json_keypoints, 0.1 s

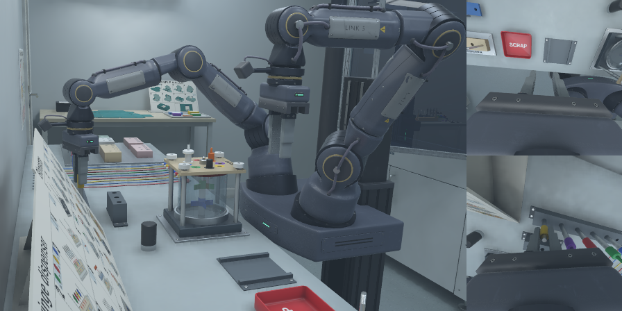R 630 -132 121, 0 0 -100, 35 -94 0, 15. L 309 341 280, 0 0 -100, 0 -100 0, 34. Base. Camera 722 1091 432, -38 -90 -19, -92 38 5
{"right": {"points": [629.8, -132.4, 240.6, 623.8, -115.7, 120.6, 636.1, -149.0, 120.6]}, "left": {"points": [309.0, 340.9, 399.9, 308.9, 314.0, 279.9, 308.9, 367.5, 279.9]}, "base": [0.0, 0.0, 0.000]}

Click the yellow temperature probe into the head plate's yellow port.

{"right": {"points": [629.4, -132.4, 263.8, 626.2, -122.8, 143.8, 633.2, -141.8, 143.8]}, "left": {"points": [309.1, 340.8, 399.9, 309.0, 314.0, 279.9, 309.0, 367.5, 279.9]}, "base": [-0.1, -0.1, 0.000]}
